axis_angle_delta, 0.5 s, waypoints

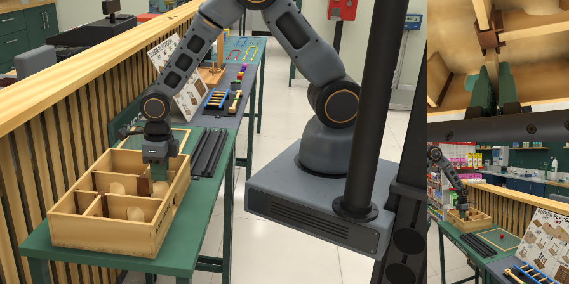R 404 227 89, 0 0 -100, 41 -91 0, 7. Base. Camera -223 924 600, 51 -76 -41, -83 -56 1

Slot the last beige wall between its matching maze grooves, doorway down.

position: 0.0 0.0 -2.2; rotation: 0.36 -0.90 0.23 0.1; gripper: 0.0
base: 0.0 0.0 0.0
